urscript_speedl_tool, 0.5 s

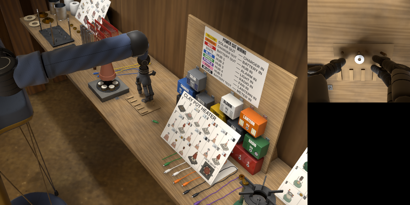R -44 1391 1784, 0 100 0, 51 0 -86, 73, tips 0 -49 176, 15 47 178, -15 47 178. Base. Camera 1439, 1 63 78, 100 -1 0

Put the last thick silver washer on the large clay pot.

speedl(in_tool([-0.001, -0.001, 0.006, 0.00, 0.00, 0.00]), a=5)
rq_move(160)
set_thumb([0.000, 0.017, -0.022])
set_index([0.000, -0.023, -0.034])
set_middle([0.000, -0.023, -0.036])
set_base([0.000, 0.000, 0.000])
